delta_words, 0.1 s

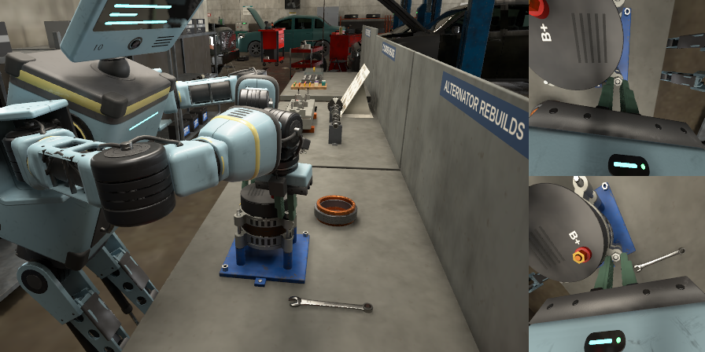R 41 396 748, 8 98 19, 93 0 -38, 15. L -47 395 892, -8 98 -19, -93 -1 37, 13. Base. Camera 1397, -1 38 92, 100 2 0

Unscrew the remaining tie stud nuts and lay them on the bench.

R right 3 up 1 ccw 19 close 15 L left 2 away 1 ccw 19 tipright 1 close 13
